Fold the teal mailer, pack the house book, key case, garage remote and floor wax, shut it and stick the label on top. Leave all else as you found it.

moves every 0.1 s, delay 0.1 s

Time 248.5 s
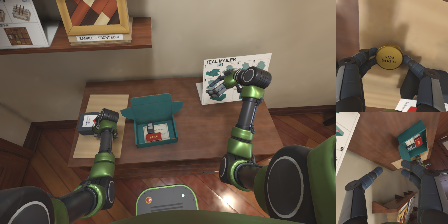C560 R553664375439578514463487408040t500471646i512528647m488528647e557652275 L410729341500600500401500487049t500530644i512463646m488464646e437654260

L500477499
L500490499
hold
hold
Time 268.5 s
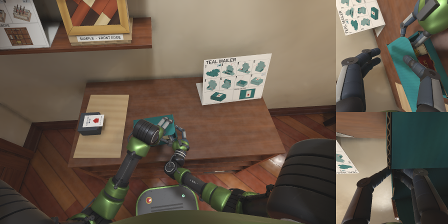C560 R507713347477512597404511475000t500493644i512508645m488506645e556655246 L494685336539565565466576444049t500533646i512467647m488467647e437656237

Rt500525486i500471481m500485493 L488499503494485503500
L493505503496490502500
L496510502
L498513502
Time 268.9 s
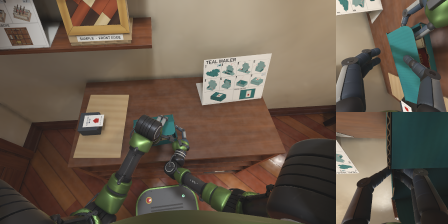C560 R507713347477512597404510475000t500493644i512508645m488506645e556655246 L491685337527570566474571435050t500534646i512467647m488467647e438656240

L499511502t500501500
hold
Lt500502500
Lt500503500
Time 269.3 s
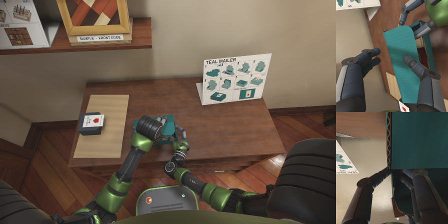C560 R507713347477512597404511475000t500493645i512508645m488506645e556655246 L490689338525571566474570434048t500532645i512467647m488467647e438656240

hold
Lt500504500
Rt500519490i500477486m500489495
Rt500507497i500492496m500496498
Rt500499500i500501500m500501500 Lt500503501
Rt500498500i500502500m500502500
Rt500497500i500502500m500503500
Rt500496500i500503500m500504500
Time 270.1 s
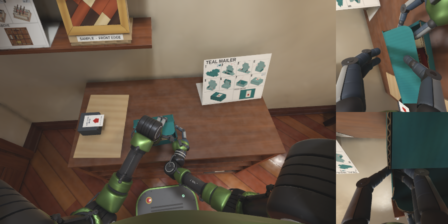C560 R507713347477511597404511475001t500491645i512510646m488508646e556655246 L490689338525571566474570434050t500534645i512467647m488467647e438656240

Rt500491500i500507500m500507500
Rt500493500i500505500
hold
Rm500503501
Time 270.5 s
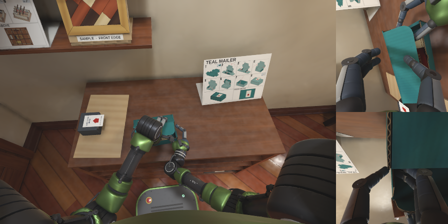C560 R507713347477511597404511475014t500484645i512515646m488514646e556655246 L490689338525571566474570434051t500535646i512467647m488467647e438656240

R500499497
R504498485
R508496471499500500500
R513496462495500499500i500501501
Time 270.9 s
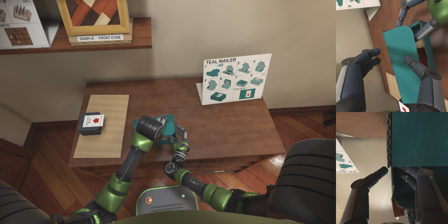C560 R508713345477512597404511475017t500483645i512516646m488517647e557655246 L490689338525571566474570434051t500535646i512467647m488467647e439656240

R516495461489500499500t500499501
R520497464480500497500 Lt500501501
R523498469472499496500 Lt500501500
R523499480464498496500
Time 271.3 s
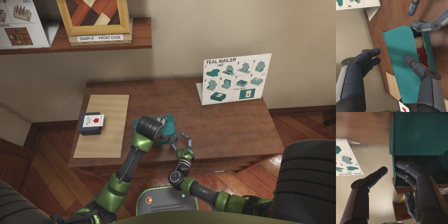C560 R513712332477526594404509474019t500482646i512517647m488517647e569653240 L490689338525571566474571434051t500535646i512467647m488467647e438656240

R521498493460497498500
R515494511459496502500
R509490528461495506500 Lt500500501
R502486547464493510500 Lt500500501
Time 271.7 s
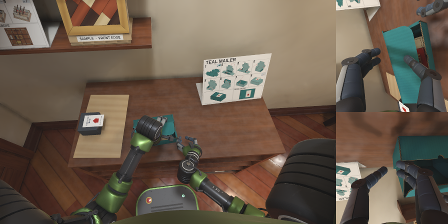C560 R520713330475565572405496470019t500481646i512517647m488517647e575649228 L490689338525571566474571434051t500535646i512467647m488467647e438656240

R497485561467492513500 Lt500499500
R495484569469490514500
R494485571470489515500 Lt500500499
R491487567471489513500
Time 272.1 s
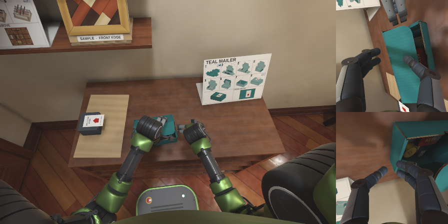C560 R519709349459581541410470469019t500481646i512517647m488517647e556654235 L490689338525571566474571434049t500533646i512467647m488467647e439656240

R485490562472490511500
R474496552475492506500 Lt500501500
R463502544477495501500
R453509533480499496500
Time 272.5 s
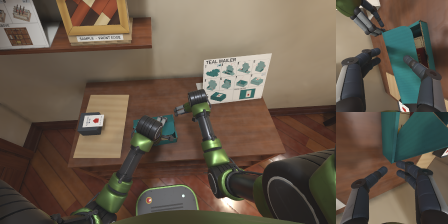C560 R514707368445583510418450472019t500481646i512517647m488517647e546654269 L490689338525571566474570434050t500534645i512467647m488467647e438656240

R447515526483503493500
R449521519486504492500 Lt500501501
R456527513489504493500
R469532507492503494500
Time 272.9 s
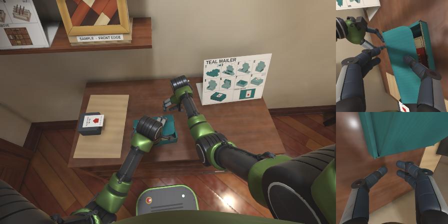C560 R498713377451587494415450484019t500481646i512517647m488517647e537645293 L490689337525571566474570434050t500534645i512467647m488467647e439656239

R481535502495502496500
R491526499
R497514498
hold
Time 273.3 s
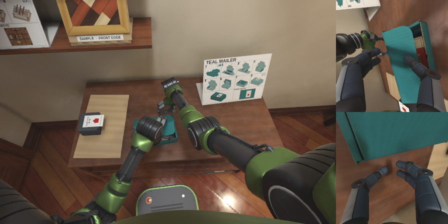C560 R491723379454588490412453488019t500481646i512517647m488517647e529636306 L490689337525571566474570434050t500534646i512467647m488467647e439656239

hold
hold
Lt500502500
R501500497
R501501493 L499500500500501500500
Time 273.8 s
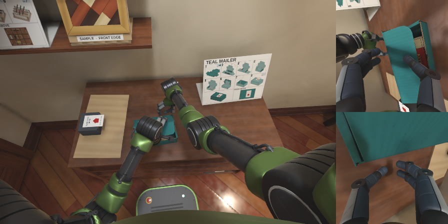C560 R491724379454588490412453488019t500481646i512517647m488517647e529635306 L490689337525571566474571434050t500534646i512467647m488467647e438656239

R502502490
R502503488 Lt500502500
R502502490 L499504499
R501502493 L500510499
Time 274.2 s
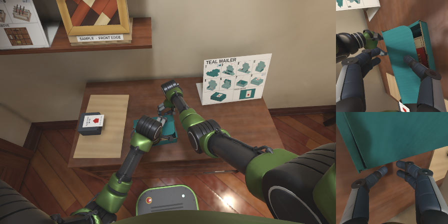C560 R492724376454588490412453488019t500481646i512517647m488517647e530638303 L490689338526571565474570434050t500534646i512467647m488467647e438656239

L499516500
L499519503
L499519505
L499518505
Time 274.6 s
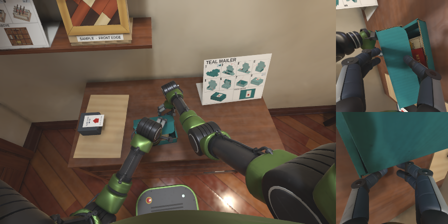C560 R492725375454588490412453488019t500481646i512517647m488517647e530639302 L490694338526571565474570434050t500534645i512467647m488467647e438656239

L500518504
L500519501
L500521499
L500520497499500501500t500497500m500502500
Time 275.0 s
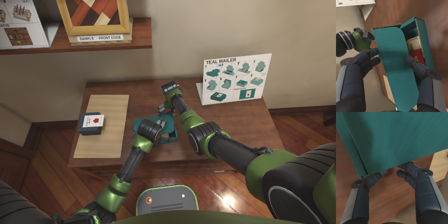C560 R492725375454588490412453489019t500481646i512517647m488517647e530639302 L490700339526571565474570434053t500536645i512465647m488467647e438656239

Ri500500499 L501520496497500501500t500493499i500506499m500505499
L501520497495500502500t500490498i500509498m500508498
L502519498492500503500t500492499i500508499m500505499
L502520499489501505500t500495499i500506499
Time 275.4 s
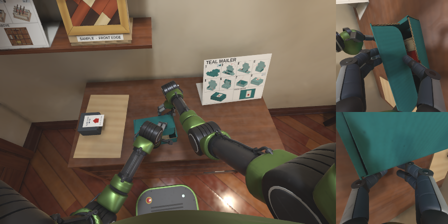C560 R492725375454588490412453489019t500481646i512517646m488517647e530639302 L490706338525574563473568431045t500531645i512466646m488472645e439656239

Ri500499500 L502516500490501504500t500499500i500504500m500500501
L502510500493500503500i500503500m500499501
Lt500500501i500501501
Lm500499500
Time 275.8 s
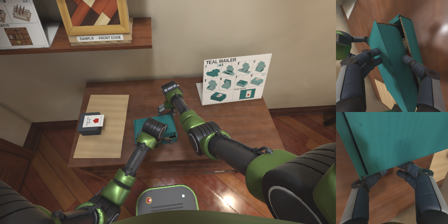C560 R492725375454588490412453489019t500481646i512517646m488517647e530639302 L490711338522580555471560425046t500532645i512467646m488471646e441656244

L500501500t500499500i500500501
Lt500499499
L500500500499501501500
L501498494494501502500m500499500
L502498489490500504500t500499500
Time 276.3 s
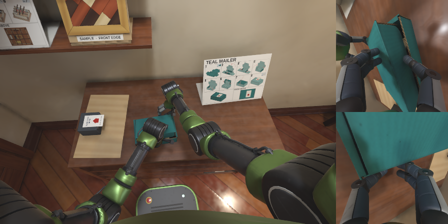C560 R492725375454588490412453489019t500481646i512517647m488517647e530639302 L490711338522581554470558425049t500533645i512466647m488470646e442656245

L503501488491500504500
L502507490t500498500i500505499m500503500
L501513491t500495500i500508499m500505500
L501517492t500501500i500504499m500498500
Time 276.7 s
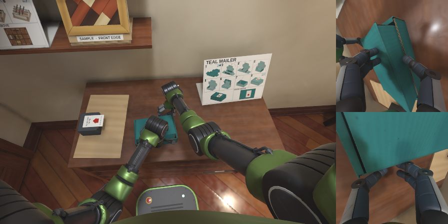C560 R492725375454588490412453489018t500481646i512517646m488517647e530639301 L491712334518586547468551420049t500532645i512464647m488469646e443655247

Ri500501500 L501519493i500504499
L502522494t500508502
L502524495t500513503
L503524496t500519505i500506500
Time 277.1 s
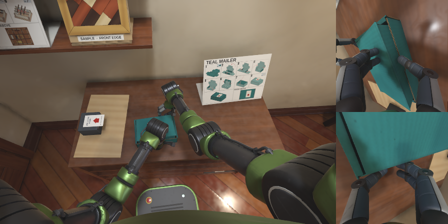C560 R492725375454588490412453488018t500481646i512516646m488517647e531639303 L491716333517586547468550420035t500518640i512464646m488467646e443656247

L504524498t500525507
Ri500501501 L504523499t500531509i500507500
Lt500536509i500509499m500501500
L502501502500500500500t500541509i500510499m500502500
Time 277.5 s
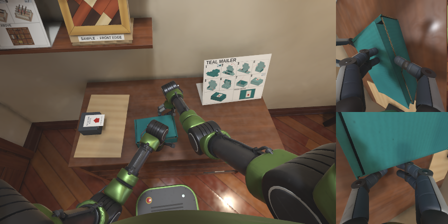C560 R492725376454588491412453488018t500481646i512516646m488517647e531638304 L491717333517586548468551420032t500513638i512462647m488465646e443656248

Lt500544509i500512499
Ri500502501 Lt500546507i500510499
R501500500i500501500 L500508499t500542503i500499500
Lt500541501i500495500
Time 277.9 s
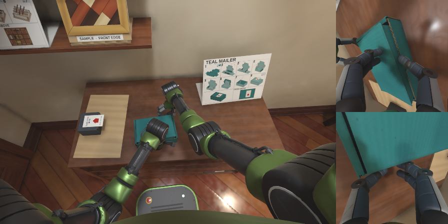C560 R492725375454588490412453489019t500481646i512517647m488517647e530638302 L490714333517586548468551420037t500524643i512473646m488467646e442656246

L499511497t500540500
Ri500499500 L498511497t500539500
L497511497
L496511498
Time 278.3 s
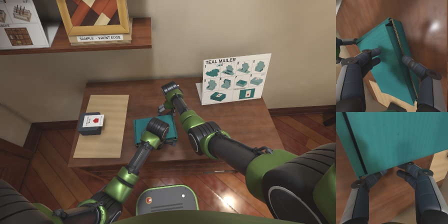C560 R492725375454588490412453488019t500481646i512517647m488517647e530639303 L491713333517586547468550420047t500531643i512468646m488467646e442656248

L496510498
hold
L496510498t500530500
L495509497
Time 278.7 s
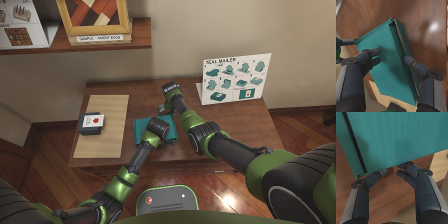C560 R491725375454588490412453488018t500481646i512517647m488517647e530639303 L491713333518587547468550419051t500536644i512468646m488467646e442656248

L495509498t500527500
L495509498t500525500
Lt500523500
Lt500510501
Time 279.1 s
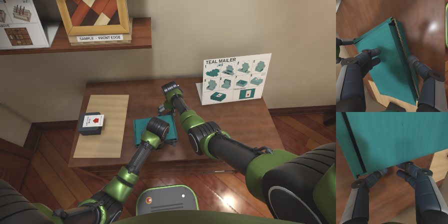C560 R491725375454588490412453488018t500481646i512517647m488517647e530638302 L491714332517587546468549419068t500553646i512468646m488467646e442655247

Lt500483501
Lt500477500
Lt500482499
Lt500491499
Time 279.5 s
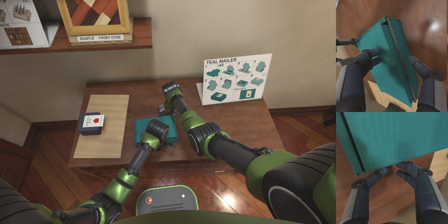C560 R492725375454588490412453488018t500481646i512517647m488517647e531639301 L491715332517586547468550420056t500540646i512468646m488467646e442656245

Lt500496500
R500500500 L498503500500501500500
L497506501
L497508500500501499500
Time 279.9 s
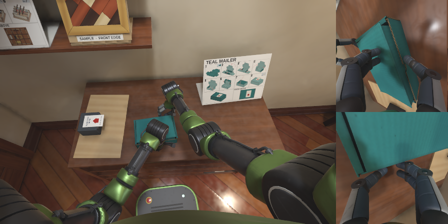C560 R492725375454588490412453489018t500481646i512517647m488517647e530639301 L490715332518586547467551420050t500534646i512468646m488467646e442656245

L499509498
L500510497
L500510497
L501507498i500501501
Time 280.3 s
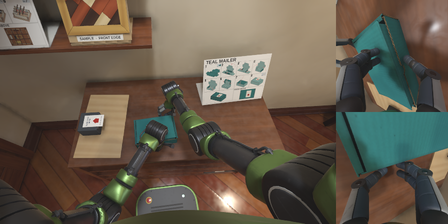C560 R492725375454588490412453488018t500481646i512517647m488517647e530639302 L490718332519586547468551420051t500534646i512466646m488467646e442656245

Li500502501
hold
L500501499
L500501499
Li500503500
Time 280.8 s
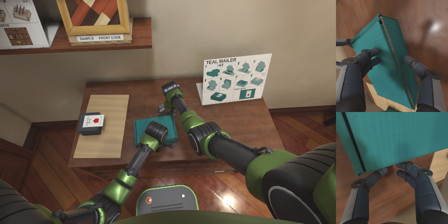C560 R492725375454588490412453488018t500481646i512517647m488517647e530639302 L490719332519586548468551420051t500534646i512466647m488467646e442656245

L500502499
L500505499i500503499
L500508499
L500509499i500504499
L500507499
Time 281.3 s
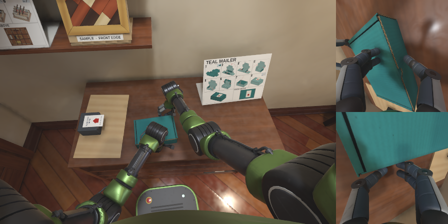C560 R492725375454588490412453488018t500481646i512517647m488517647e530639302 L490721332519586547468551420050t500534646i512467647m488467646e442656245

hold
hold
L500503499
hold
Lm500501501
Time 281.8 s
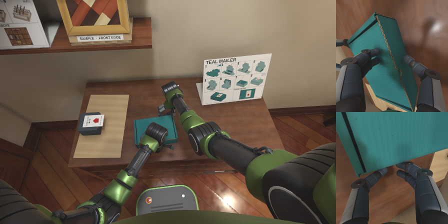C560 R492725375454588490412453488018t500481646i512517647m488517647e530639302 L490722332519586548468552421051t500534646i512467646m488466646e442656245

R500497500 L499501498t500496500i500505501m500504501
R502488504500501502500 L495490495500496500500t500490500i500511500m500511500
R504478508500501504500 L488479491502490498500t500492498i500506499m500506499
R509472506499501506500 L477469487506480496500t500481494i500516496m500516496
R513471500499500508500 L467466486510471495500t500471488i500522493m500523493
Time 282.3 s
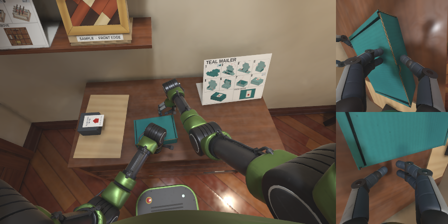C560 R492721376452587491413451489018t500481646i512517647m488517647e531639301 L488718330517585550473553419035t500526645i512474646m488474646e440656243

R518470487499499509500 L459469488514463496500t500501502i500500501m500500501
R522468477500498509500 L453474495517458497500i500494503m500494503
R526465466500497509500 L451481506519455501500i500490504
R529463461500496508500 L452488516519453504500t500507502
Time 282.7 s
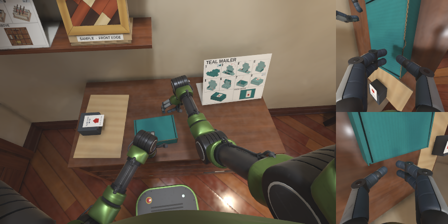C560 R498711373444582490419443489018t500481646i512517647m488517647e537644295 L474708328496575566509566425024t500520645i512479646m488479646e434655230

R532463459499494509500 L454493526518452508500
R531466461499493510500 L454496532516452510500
R524477472499494508500 L454496535514453512500
L453496536513455513500
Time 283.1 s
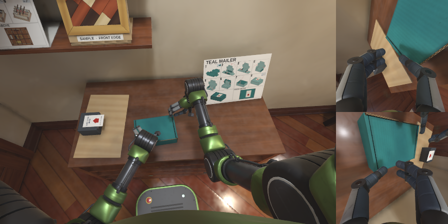C560 R508699360437576487425435484018t500481646i512517647m488517647e544651281 L457706337454560565537580453030t500524645i512477647m488477646e434655232

L450496536510458514500
R500499498 L446495536508460514500
L443493536506464514500
L441492535505467514500
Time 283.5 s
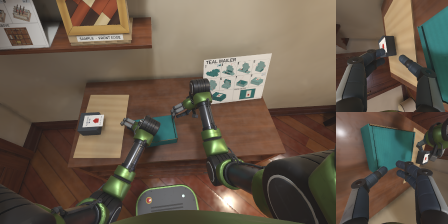C560 R509697357435574485428433483018t500481646i512517647m488517647e545652277 L437704350417542537539591485030t500524645i512477647m488477646e444655253

L440491535503469513500
L441491532502471512500
L457493523501479509500
L476495512
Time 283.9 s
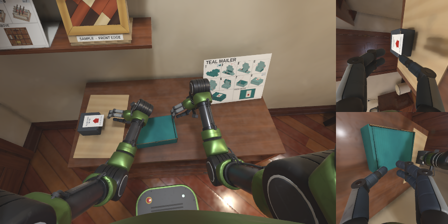C560 R509697357435574485428433483018t500481646i512517647m488517647e545652277 L420701360405530511530595499030t500524645i512477647m488477646e447651269

hold
hold
hold
hold
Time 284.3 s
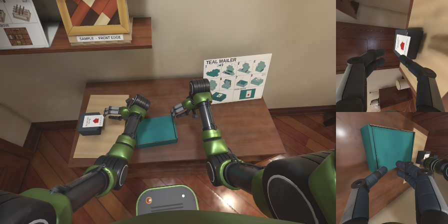C560 R509697357435574485428433483018t500481646i512517647m488517647e545652277 L416701362404527505527596501030t500524645i512477647m488477646e447648276

L500500500
hold
R499499500 L500501501
R499499500
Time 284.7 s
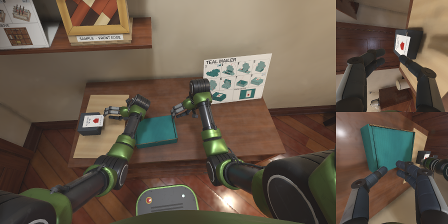C560 R509697357435574485428433483018t500481646i512517647m488517647e545652277 L416701362404527505527596500030t500524645i512477647m488477646e447648276

hold
hold
L496516499
L491531498501500500500
L484539498
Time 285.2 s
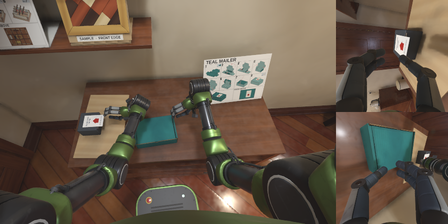C560 R509697357435574485428433483018t500481646i512517647m488517647e545652278 L416702362404527505527596500030t500524645i512477647m488477646e447648277

L479535498
L475525498
L473517499500500499500
L474511499
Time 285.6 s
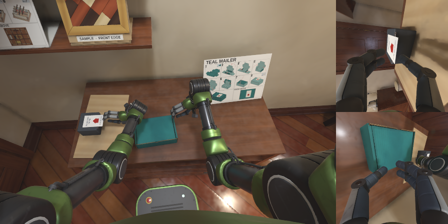C560 R509697357435574485428433483018t500481646i512517647m488517647e545652277 L410714362404526505527596501030t500524645i512477647m488477646e446646281

L477507499
L484504499
hold
hold
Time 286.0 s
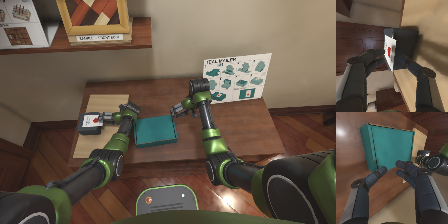C560 R509697357435574485428433483018t500481646i512517647m488517647e545652278 L403717362404527505527596501030t500524645i512477647m488477646e444646282

hold
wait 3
L500498498
hold
hold
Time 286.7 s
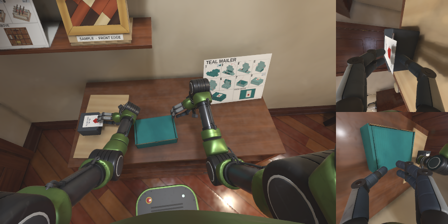C560 R509697357435574485428433483018t500481646i512517647m488517647e545652277 L402717362404527505527596501030t500524645i512477647m488477646e443646282

hold
Lt500496500i500504500m500504500
Lt500495500i500505500
Lt500495500i500505500m500505500
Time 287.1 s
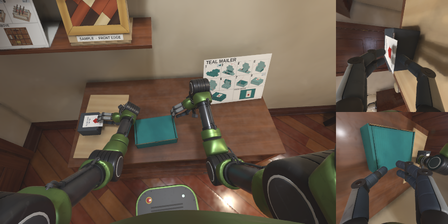C560 R509697357435574485428433483018t500481646i512517647m488517647e545652278 L402717362404527505527596501026t500522646i512479647m488479646e443646282

Lt500495500i500505500m500505500
Lt500495500i500505500m500505500
Lt500495500i500505500m500505500
Lt500495500i500505500m500505500
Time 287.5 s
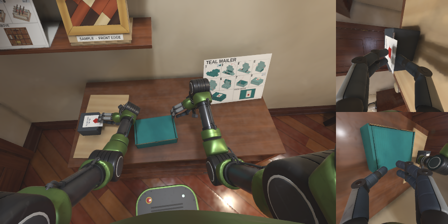C560 R509697357435574485428433483018t500481646i512517647m488517647e545652278 L402717362404527505527596501014t500516646i512485647m488485646e443646282

Lt500495500i500505500m500505500
Lt500495500i500505500m500505500
Lt500495500i500506500m500505500
Lt500495500i500506500m500505500
